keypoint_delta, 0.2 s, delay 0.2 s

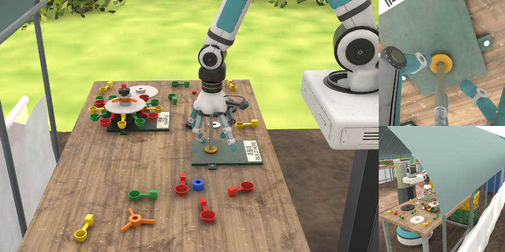R 62 656 1215, 0 100 0, -98 0 -20, 53, tips 0 -35 147, 112 -36 129, 20 28 146, -20 28 146, -112 -37 129. Base. Camera 722, 0 46 89, 100 1 0

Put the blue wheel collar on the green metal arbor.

R500447500t500501500i501499499m500500500r500500500l500500500 B500500500
